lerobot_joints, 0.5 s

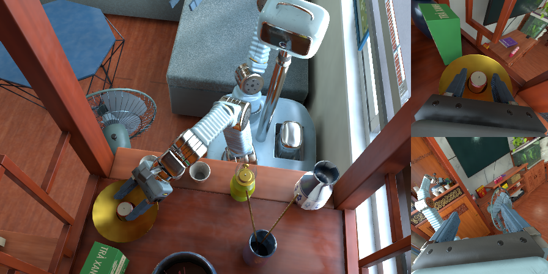R joints -18 -14 -46 97 58 94 100, 378 -315 958, 39 92 -7, 87 -39 -31, 94. L joints 109 -24 34 61 35 66 154, 360 584 1087, 64 56 -53, 66 -75 1, 56. Torso joints 238. Camera 129 848 1966, 6 -49 -87, -99 -14 1
{"right_j1.pos": -17.9, "right_j2.pos": -13.5, "right_j3.pos": -46.4, "right_j4.pos": 97.2, "right_j5.pos": 58.0, "right_j6.pos": 93.9, "right_j7.pos": 100.5, "right_grip.pos": 100, "left_j1.pos": 109.2, "left_j2.pos": -24.3, "left_j3.pos": 34.3, "left_j4.pos": 60.9, "left_j5.pos": 35.1, "left_j6.pos": 66.5, "left_j7.pos": 154.2, "left_grip.pos": 59, "t1.pos": 238.3}

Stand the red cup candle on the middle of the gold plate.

{"right_j1.pos": -17.9, "right_j2.pos": -13.5, "right_j3.pos": -46.4, "right_j4.pos": 97.2, "right_j5.pos": 58.0, "right_j6.pos": 93.9, "right_j7.pos": 100.5, "right_grip.pos": 100, "left_j1.pos": 102.0, "left_j2.pos": -34.0, "left_j3.pos": 25.3, "left_j4.pos": 63.1, "left_j5.pos": 36.4, "left_j6.pos": 74.2, "left_j7.pos": 157.7, "left_grip.pos": 63, "t1.pos": 238.2}
